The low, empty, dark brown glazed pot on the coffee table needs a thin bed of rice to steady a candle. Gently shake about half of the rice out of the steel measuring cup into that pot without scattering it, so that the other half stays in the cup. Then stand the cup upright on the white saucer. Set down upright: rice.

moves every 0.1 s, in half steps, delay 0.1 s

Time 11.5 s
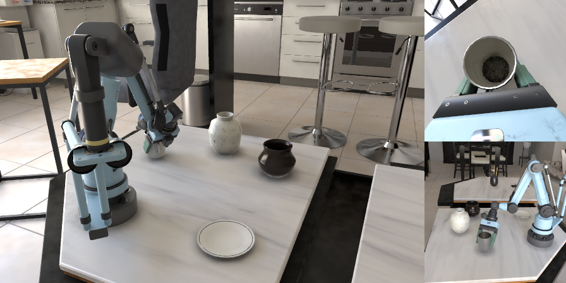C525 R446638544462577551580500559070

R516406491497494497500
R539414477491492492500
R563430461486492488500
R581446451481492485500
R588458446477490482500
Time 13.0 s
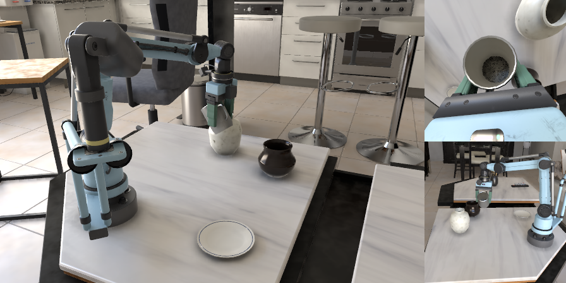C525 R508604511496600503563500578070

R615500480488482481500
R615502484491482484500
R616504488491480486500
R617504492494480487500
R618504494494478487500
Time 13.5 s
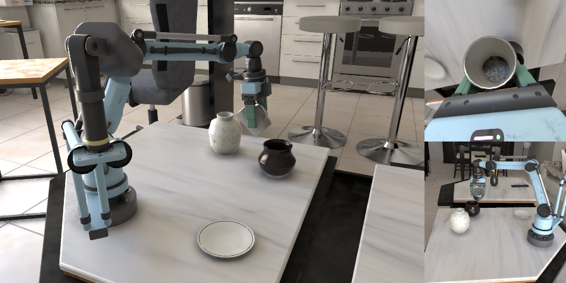C525 R537603506511599494549501587070

R615506497493478485500
R617508498494476483500
R613508497493474479500
R592508498494476475500
R566510502492478469500
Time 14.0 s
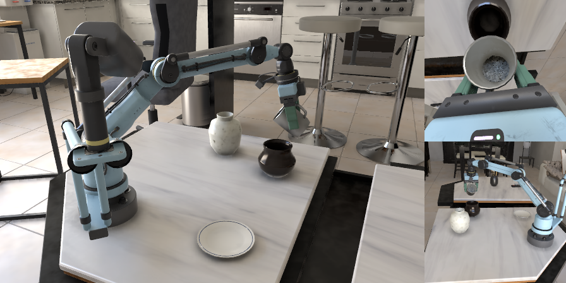C525 R566604505526596492529500596070

R539512502491482465500
R516514503493488465500
R503514503495492464500
R501514502493494465500
R498516501493494465500
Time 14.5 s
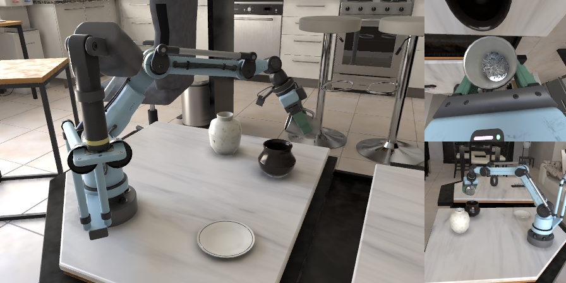C525 R572607505555583490518500598070

R498516501495496464500
R496512501497498470500
R496508501497498478500
R498504501498498488500
R500500500499500496500
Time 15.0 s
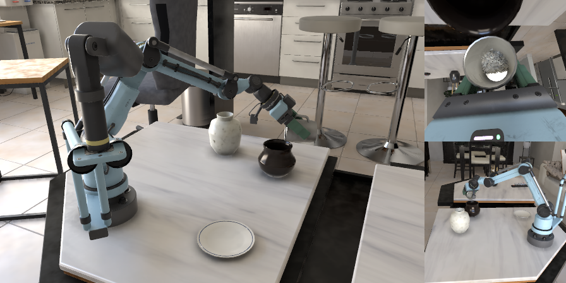C525 R572611506576565489514500599070

hold
R500500500
hold
R480498504498500494500
R454494508498500488500
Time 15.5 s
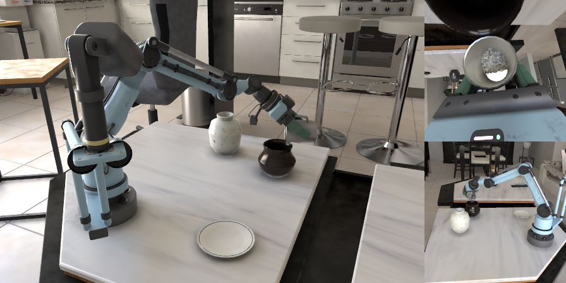C525 R571611506576564489515500599070

R469492508499500484500
R510490499499500484500
R510490499497500484500
R476490504496500482500
R477492505496500482500
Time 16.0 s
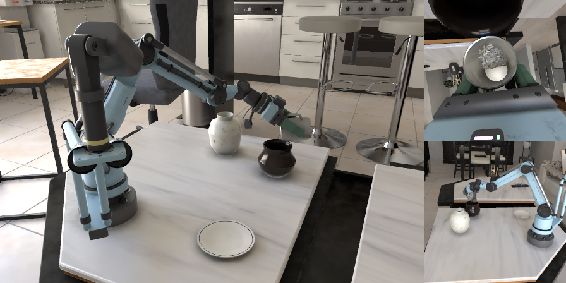C525 R567609507584552488514500599070

R512492498496500482500
R512494498498500488500
R480498502
R484500501
R520500496
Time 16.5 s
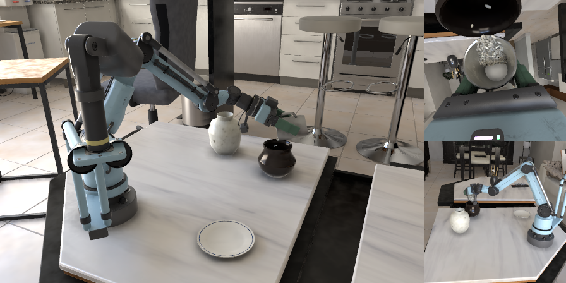C525 R564607507589543487514500599070

R518498496
R480498502
R482500504
R518500498
R518500496
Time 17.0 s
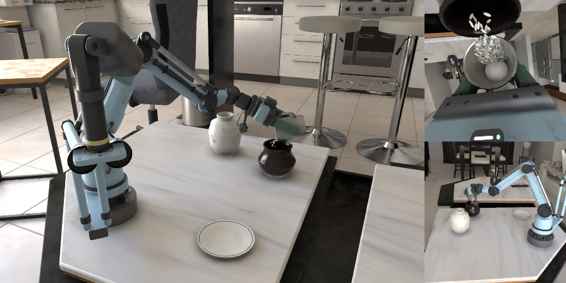C525 R565607507589543487514500599070

R482500502
R482500504
R520500498
R534500493
R518498496
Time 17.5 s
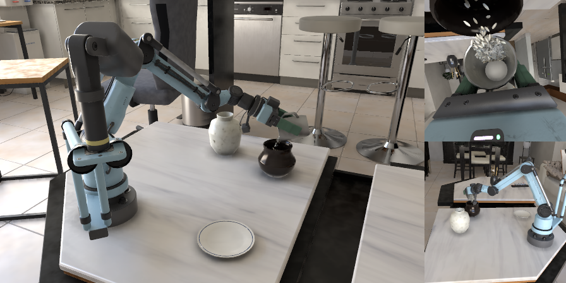C525 R567607507589543487514500599070

hold
hold
R500500500
R490500501
R468500504
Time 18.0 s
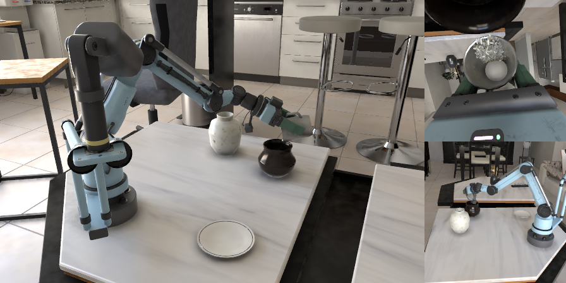C525 R568607506589543487514500599070

R470500505
R508500499
R522500497
R492500501
R478498503
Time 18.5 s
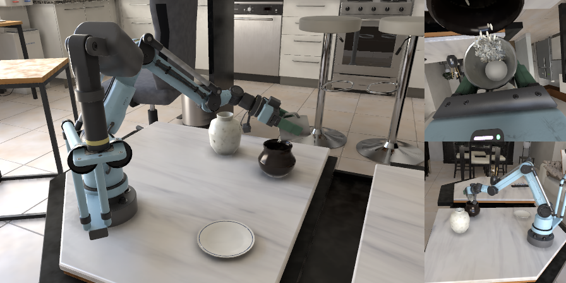C525 R567607507589543487514500599070

R508498499
R532500496
R524500496
R506500498
hold
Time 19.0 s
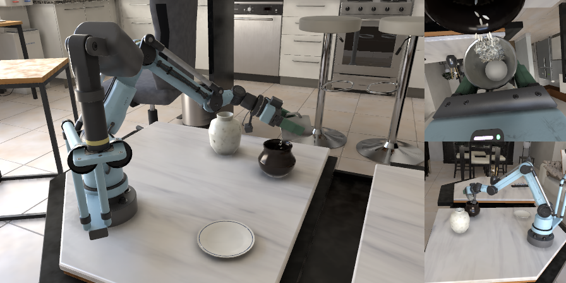C525 R568607507589543487514500599070

hold
R480498502
R466498505
R489500504
R520500498
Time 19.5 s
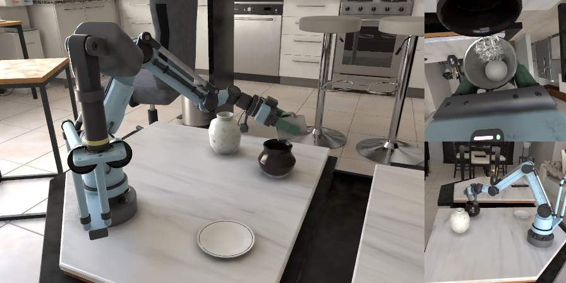C525 R564607507589543487514500599070

R508500498
R480500502
R492500502
R524500496
R528500495
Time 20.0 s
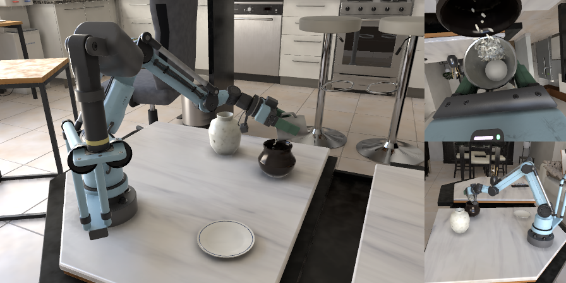C525 R566607507589543487514500599070

hold
hold
R500498500
hold
R484498503
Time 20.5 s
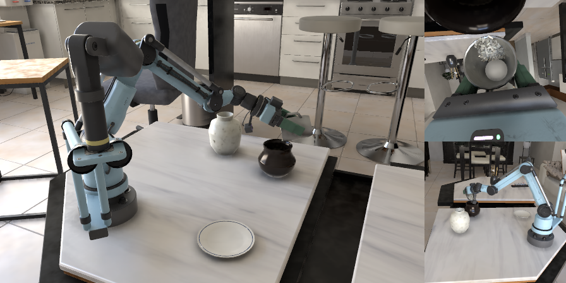C525 R568607507589543487514500599070

R462500506
R478500503
R520500496
R534500495
R518500498
